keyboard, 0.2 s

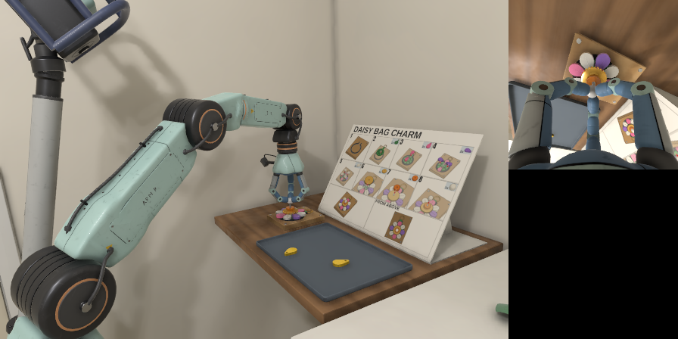R 85 326 996, 0 100 -1, 95 0 33, 11, tips 0 -14 132, 11 6 132, -13 7 132. Base. Camera 390, -2 22 98, 100 7 0

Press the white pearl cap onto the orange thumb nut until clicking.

> f2 w2 x11
